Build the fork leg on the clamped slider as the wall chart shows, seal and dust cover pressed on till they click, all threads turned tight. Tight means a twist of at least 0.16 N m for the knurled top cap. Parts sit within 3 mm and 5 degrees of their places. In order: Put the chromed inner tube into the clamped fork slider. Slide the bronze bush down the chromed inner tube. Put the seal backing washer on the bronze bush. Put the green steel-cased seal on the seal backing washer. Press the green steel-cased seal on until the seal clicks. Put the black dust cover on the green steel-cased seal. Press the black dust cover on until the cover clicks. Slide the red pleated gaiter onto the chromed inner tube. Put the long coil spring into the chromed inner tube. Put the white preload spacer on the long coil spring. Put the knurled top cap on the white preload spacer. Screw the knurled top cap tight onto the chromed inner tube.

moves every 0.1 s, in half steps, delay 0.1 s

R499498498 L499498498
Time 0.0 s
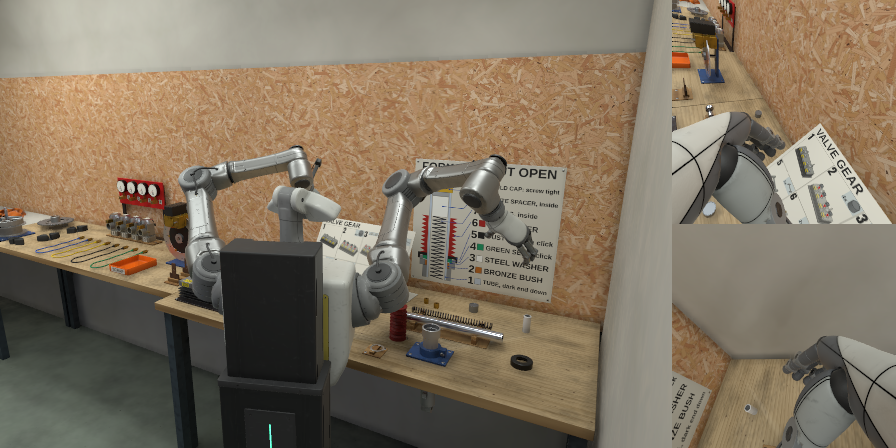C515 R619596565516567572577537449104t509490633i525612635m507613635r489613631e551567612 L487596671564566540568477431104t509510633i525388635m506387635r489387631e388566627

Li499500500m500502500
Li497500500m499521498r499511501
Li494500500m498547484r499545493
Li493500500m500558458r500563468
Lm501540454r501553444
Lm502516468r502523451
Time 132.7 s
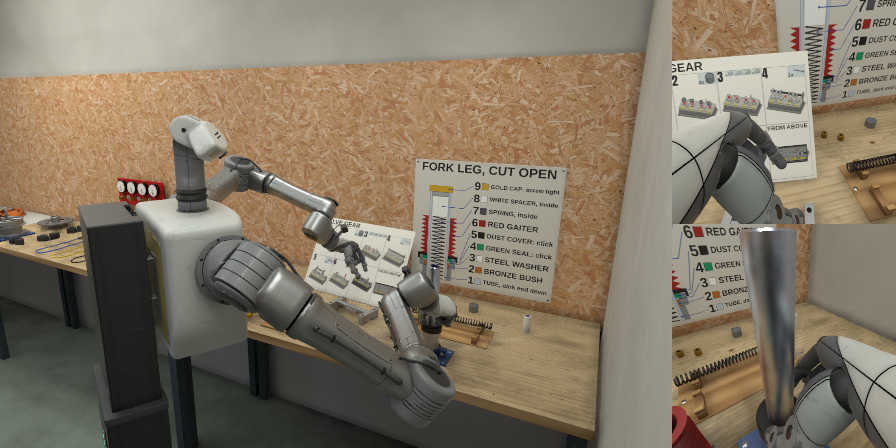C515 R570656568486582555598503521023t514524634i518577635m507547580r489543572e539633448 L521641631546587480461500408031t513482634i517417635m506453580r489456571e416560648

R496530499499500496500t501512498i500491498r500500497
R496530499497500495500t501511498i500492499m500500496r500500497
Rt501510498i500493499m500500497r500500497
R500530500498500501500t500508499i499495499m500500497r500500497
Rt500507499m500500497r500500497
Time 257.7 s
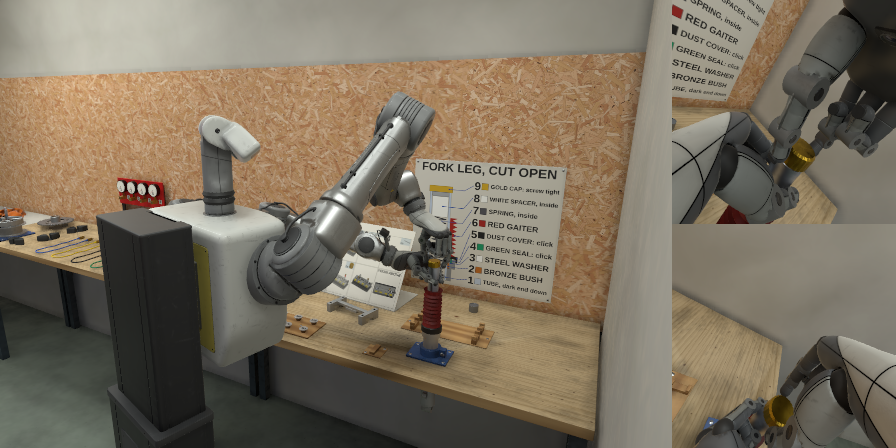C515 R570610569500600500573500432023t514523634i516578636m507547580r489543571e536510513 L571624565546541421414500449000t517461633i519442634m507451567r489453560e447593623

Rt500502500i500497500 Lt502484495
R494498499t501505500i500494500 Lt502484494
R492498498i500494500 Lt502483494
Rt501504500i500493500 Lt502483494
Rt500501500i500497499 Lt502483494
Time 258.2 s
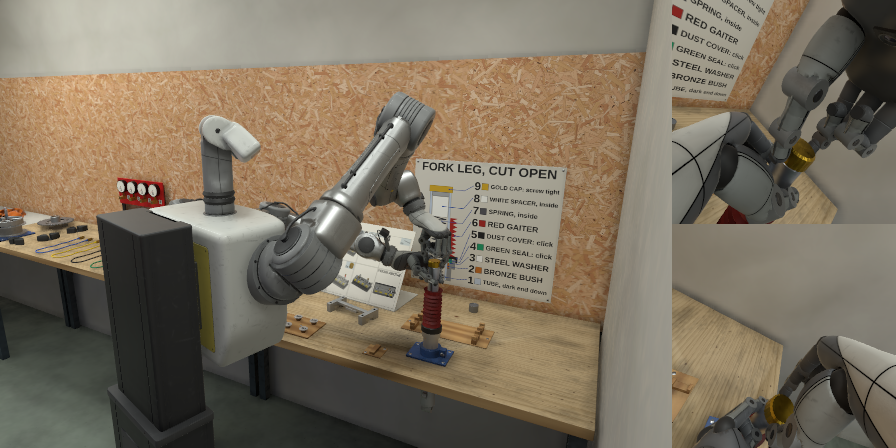C515 R569610569500600500573500432018t515527634i516574636m507547580r489543571e536510513 L571624566546541421414500449000t517461633i519442634m507451567r489453560e447593623

Rt501517496i502480494m500500499r500500499 Lt502484494
Rt503532488i505466486m500500496r500500497 Lt502484494
Rt505541482i508458480 Lt502483494
Rt505540482m500500496r500500497 Lt502484494
Rt505540482i504458479m500500497r500500497 Lt502485495
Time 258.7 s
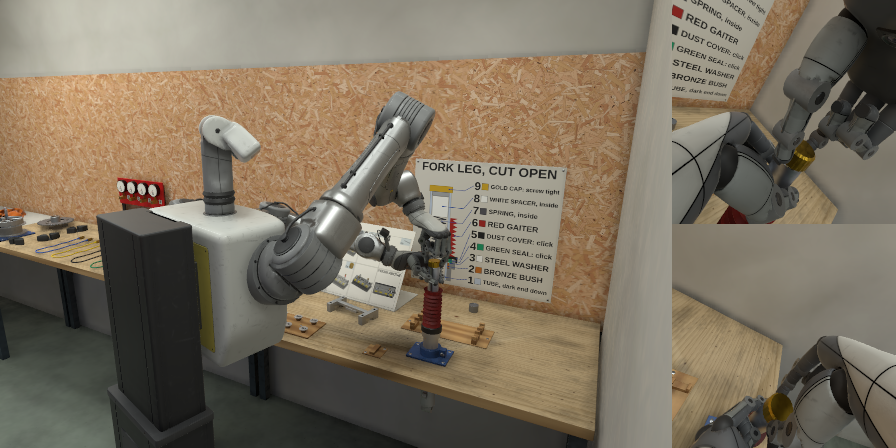C515 R569610569500600500573500432014t515530634i519572636m507547576r489543568e536510513 L571624566546541421414500449000t517461633i519442634m507451567r489453560e447593623

Rt505540482m500500497r500500497
Rt505540482m500500497r500500497 Lt502483494
R497498497500504500500t505540482i508458479m500500497r500501497
R496498499500516500500t505540482m500500497r500501497
R496498499500530500500t505540482m500500497
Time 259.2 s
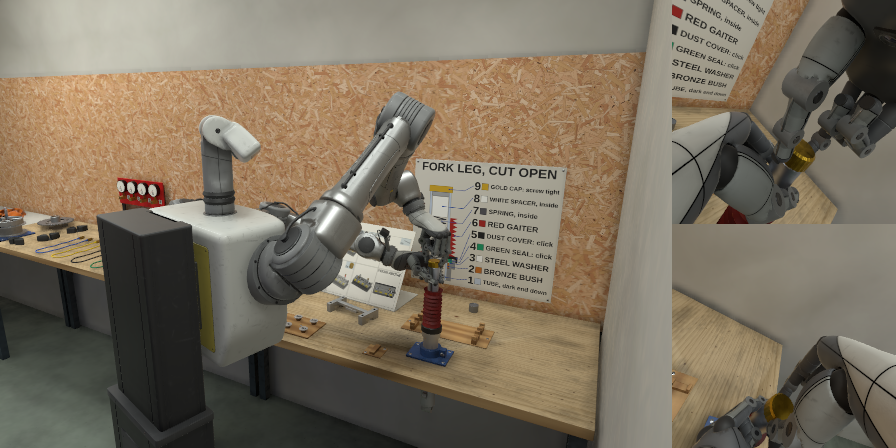C515 R569610569500600500572500431014t515530634i517572635m507547571r489544563e536510513 L571624565546541421414500449000t517461633i519442634m507450567r489453560e447593623

R496498499500536500500t505540482m500501498r500501498
R496498499500538500500t505540482m500501498
R496496499500538500500t505540482m500501499r500501499
R496496499500536500500t505540482r500502499
R496498499500536500500t505540482
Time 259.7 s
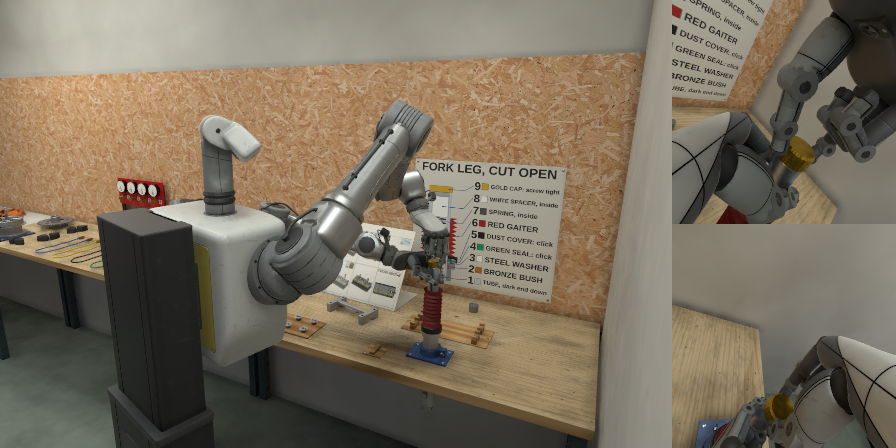C515 R569610569500600500547500412014t515530634i517572636m507548568r489545561e536515517 L571624565546541421414500450000t517461633i519442634m507450567r489453560e447593623

R494498499500538500500t505540482
R494498499500538500500t505540482e498528524
R496498499500538500500t505540482
R496498499498540500500t505540482e498530524
R496498499498536500500t505540482e487526530
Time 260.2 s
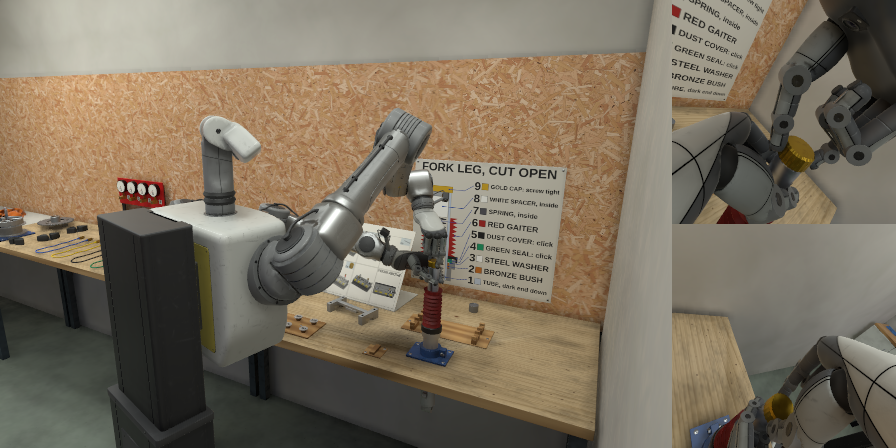C515 R569610569500600500516500401014t515530634i517572636m507548568r489547560e536519521 L571624565546541421413500450000t517461633i519442634m507449567r489453560e446594623

R496498499500522500500t505540482
Rt505540482
R496496499500504500500t505540482
Rt505540482
Rt505540482
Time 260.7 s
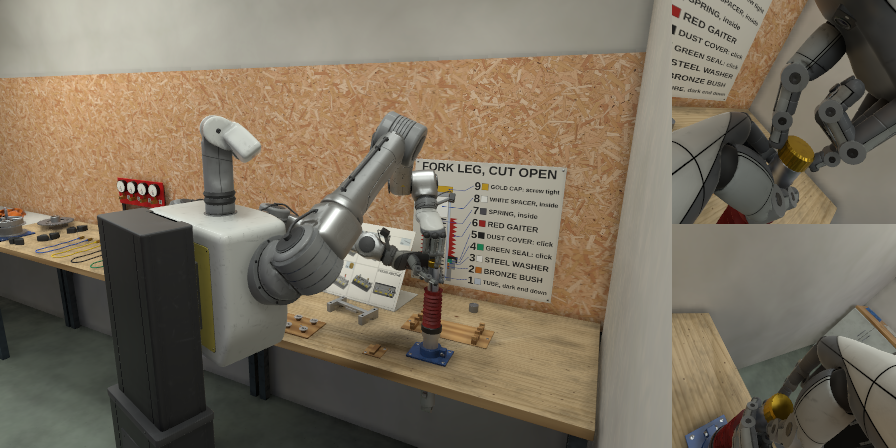C515 R569610569500600500504500400014t515530634i517572636m507548568r489547560e534521524 L571624565546541421413500450000t517461633i519442634m507449567r489453560e446594623

Rt505540482 L495496497500500500500
Rt505540482
Rt505540482
Rt505540482
Rt504532487i505465485 Lt502486496i501511496
Rt501513496i501486496 Lt501495499i500504499m500501500
R494498499t500499500i500501500 Lt500501500i500501500m500500501
Li501500500
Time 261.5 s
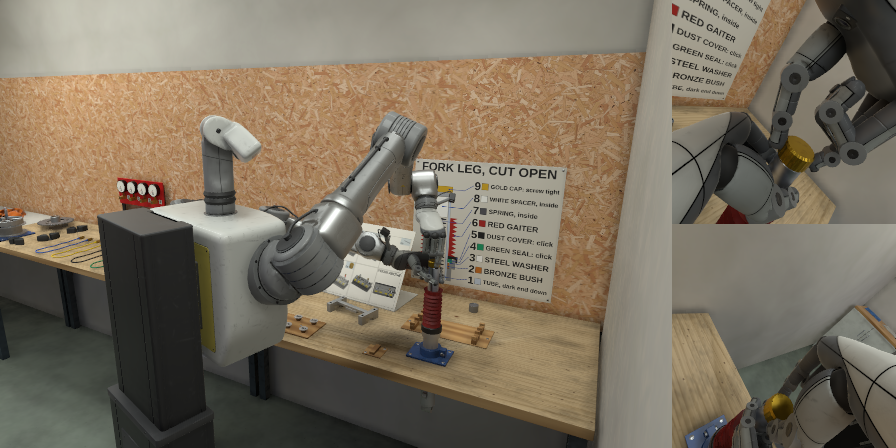C515 R569610569500600499503499400015t515529634i517572636m507548568r489547560e534521524 L571624565545541420413499451000t517462633i518441634m507449567r489453560e446596623

hold
Rt500499500i500499500 Lt500500499i500501499
R499498498t500498500i500501500 Lt500503500i500499499r500500501
Rt499493500i500505500m500499503r500499503 Lt499508500i499493499m500501502r500501503
Rt499492500i500509499m500499506r500499505 Lt498512501i498486500m500504506r500501506
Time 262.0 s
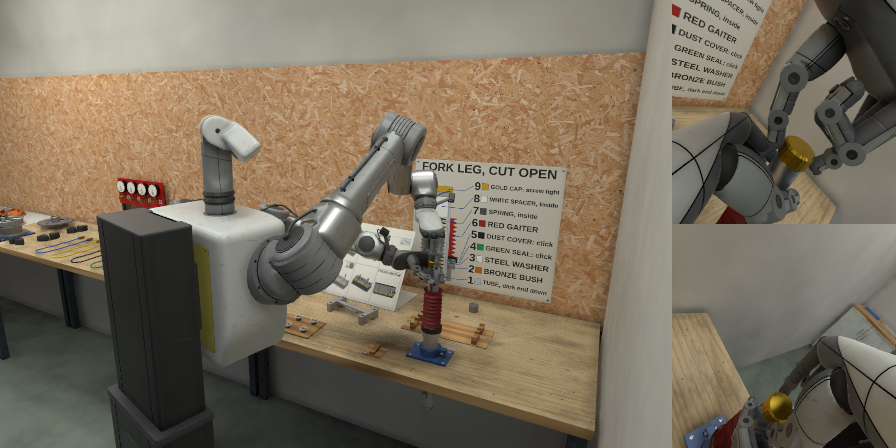C515 R569610569500600500503500400019t515527634i517576636m507548568r489547560e534521524 L571624565545541421413499450004t516464633i518438635m507449568r489453560e446595623

Rt498491500i499511499m500500506r500499506 Lt498513501i498483501m500503510r500501506
Rt499493500i499507500m499500507r500499506 Lt498512501i499486501m499502507r500501506
Ri499502500m499500506r500499505 Lt498511501i499489501m499500506r500502505
Rm500500505r500498504 Lt499507500i500494500m499500507
Lt500503500m500500507r500501502
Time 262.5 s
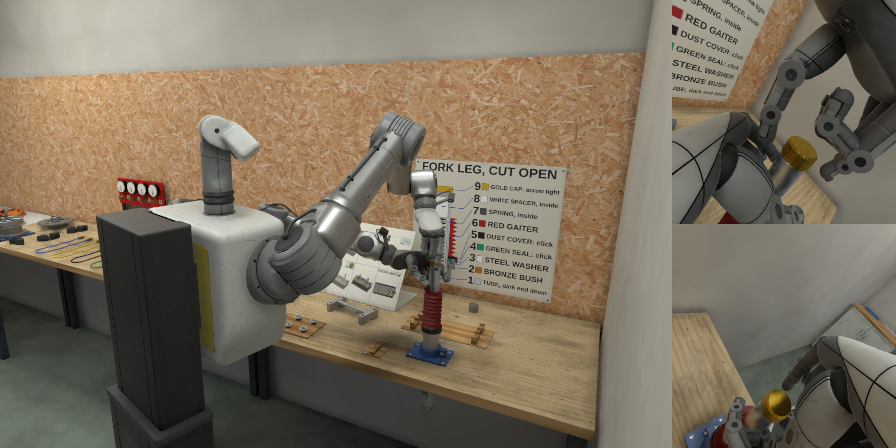C515 R568610570500600499503499400035t513516634i516587636m507547577r489545569e534521524 L571624566546541421413500450030t513482634i516417635m506453576r489456569e446594623

Rm500500501 Li500499500m500499508
Rr500500501 Lm500498507
hold
Lm500498506
hold
L502498490500500500500m500498505
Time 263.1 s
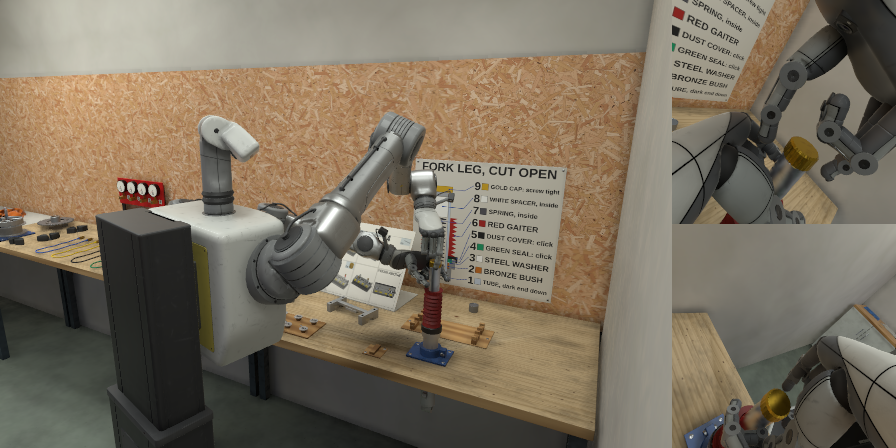C515 R568610570500600499503499400036t513515634i516586635m507547580r489544571e534521524 L570624567546541421414500450035t513485634i516414635m507454581r489457571e446594624

R501496496 L501498494
R499480494 L501496496
R498460493 L499496498500500500500m500498503
R491444486e488476489 L497494497
R483438475e484464482 L494494499
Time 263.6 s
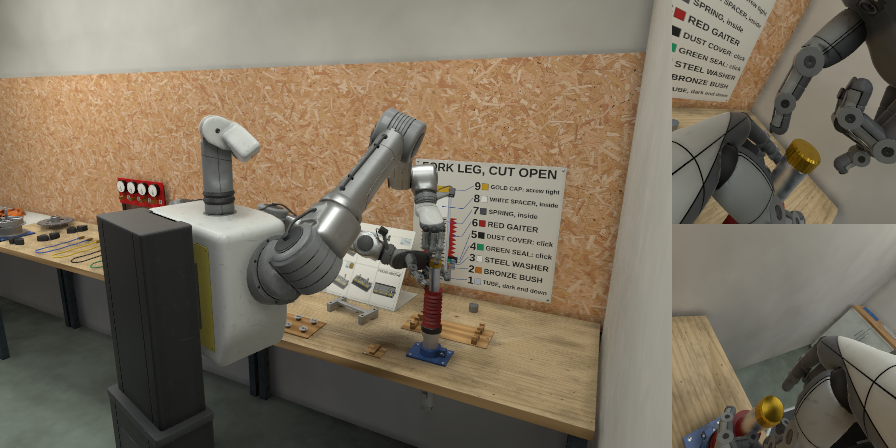C515 R568605569500600500502500400036t513515634i516586635m507547580r489544571e534519523 L570623567546541421414500449036t513485634i516414635m507452584r489457571e445594624

R476440465e484456473 L489488510
R469450458e481454469 L482484522m500500499
R470458456e476458472 L475476537m500500498
R471462460e478464474 L468470548m500501498
R476470465e482472481 L464464553m500501497
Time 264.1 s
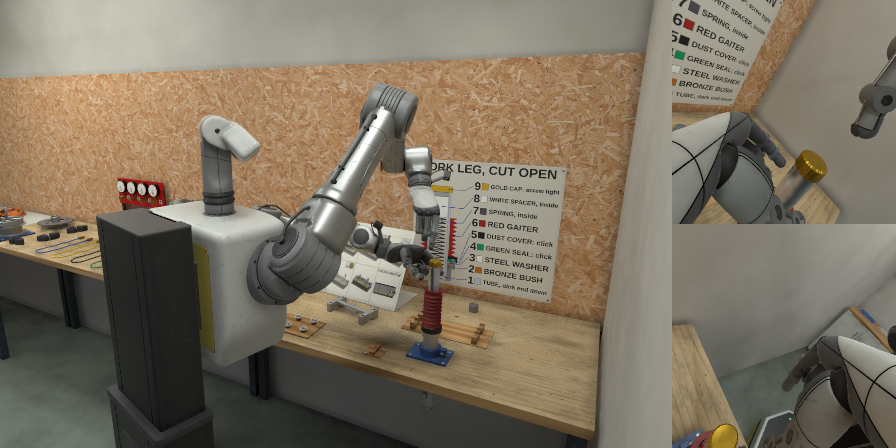C515 R562591559500600500503500400036t513515634i516586635m507547580r489544571e528505514 L566619574546541421414500449036t513485634i516414635m507452583r489457571e440596626

R480478472e487482487 L465464551m500501497
R490488483 L468464548
R498494493 L471468544
L476472538
L483478527
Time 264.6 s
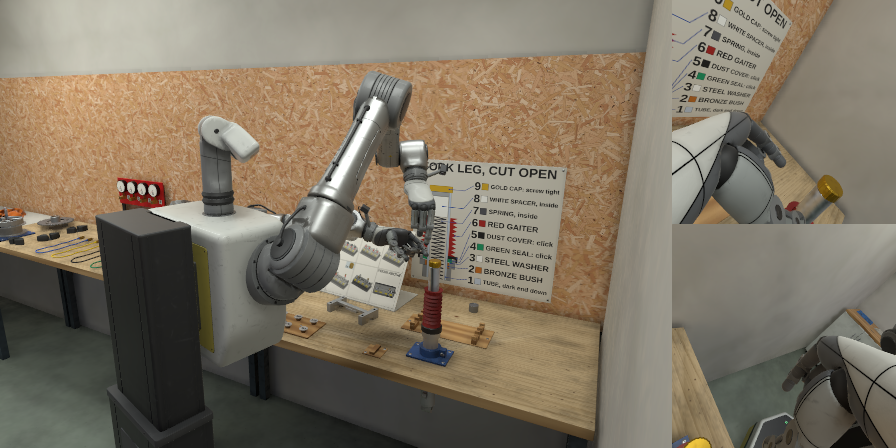C515 R558587555500600500503500400036t513515634i516586635m507547580r489544571e524499509 L558611588546541421414500449035t513485634i516414635m507453580r489457571e429597630

L490486514
hold
hold
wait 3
L501498496
hold
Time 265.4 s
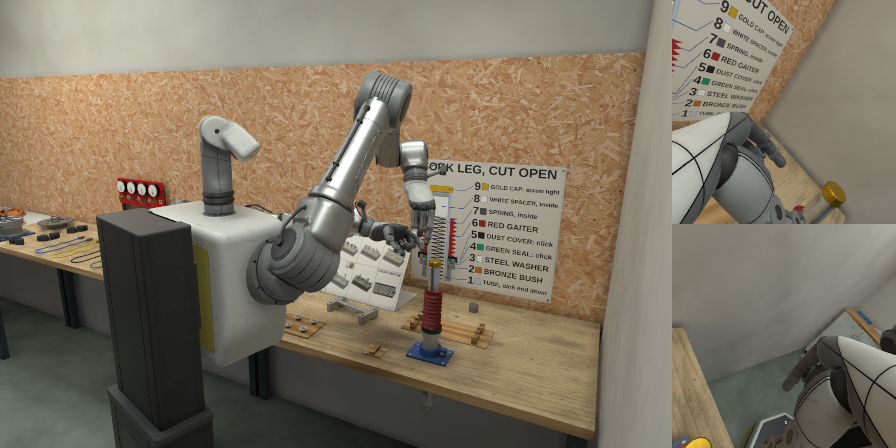C515 R558587555500600499503499400036t513515634i516586635m507547580r489544571e524499510 L556609591546541421414500449035t513485634i516414635m507453580r489457571e426597630

L501498496
hold
hold
hold
hold
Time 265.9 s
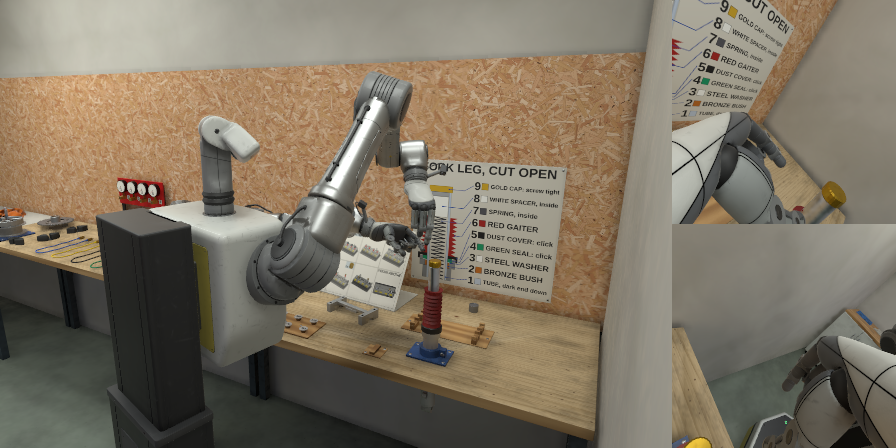C515 R558587555500600499503499400036t513515634i516586635m507547580r489544571e524499510 L556609591546541421414500449035t513485634i516414635m507453580r489457571e426597630

hold
hold
hold
hold
hold
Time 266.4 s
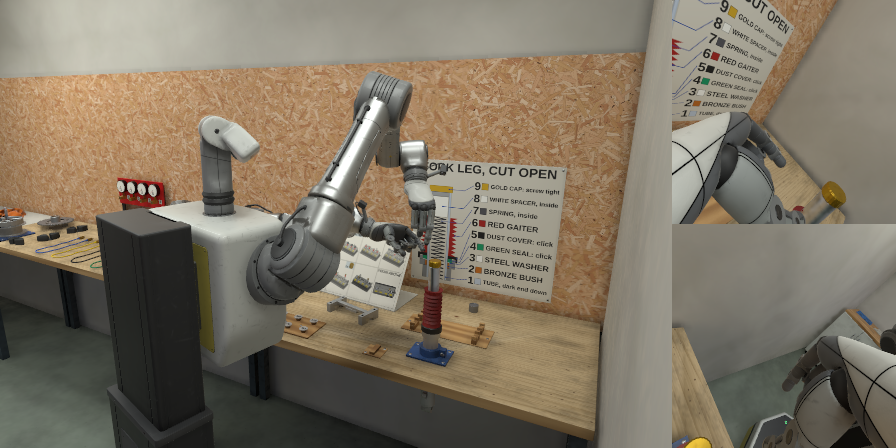C515 R558587555500600499503499400036t513515634i516586635m507547580r489544571e524499510 L556609591546541421414500449035t513485634i516414635m507453580r489457571e426597630

done
